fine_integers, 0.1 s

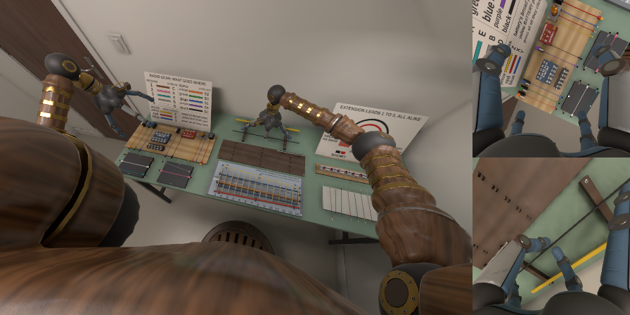R 725 -2 877, -2 0 -100, 100 2 -2, 11, tips 0 -15 179, 144 0 159, 0 15 179, -140 0 163. L 520 633 1063, 21 -27 -94, -37 -91 18, 195, tips 0 110 179, 110 0 179, 0 -110 179, -110 0 179. Base. Camera 102 21 1635, 48 12 -87, 25 -97 0
72532,-237,87735,-21914,-22309,130,1115,0,-1541,17862,14404,2,15940,-14,1534,17899,-14035,3,16252,52013,63320,106253,28377,-5088,3740,19540,0,10977,17883,10973,2,17884,2,-10976,17883,-10979,5,17881,0,0,0

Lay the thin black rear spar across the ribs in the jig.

73712,-171,87438,-21985,-22388,-43,1123,0,-1538,17864,14635,2,15780,-14,1543,17898,-14510,3,15801,52002,63294,106258,28368,-5091,3747,19540,0,10977,17883,10973,2,17884,3,-10976,17883,-10979,5,17881,3,5,1
